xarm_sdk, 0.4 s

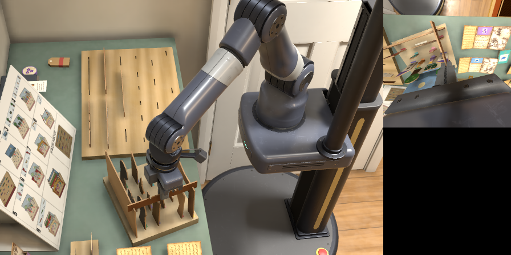R 453 324 167, 0 0 -100, -30 95 0, 3. Base. Camera 561 1105 1283, -14 -66 -74, -99 14 6
arm.set_servo_cartesian([453.3, 323.6, 167.3, -179.7, 0.1, -162.4])
arm.set_gripper_position(20)
base.move(0.0, 0.0, 0.0)

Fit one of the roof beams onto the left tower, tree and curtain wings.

arm.set_servo_cartesian([450.0, 321.9, 161.3, -179.8, 0.2, -162.4])
arm.set_gripper_position(136)
base.move(-0.2, 0.2, 0.0)
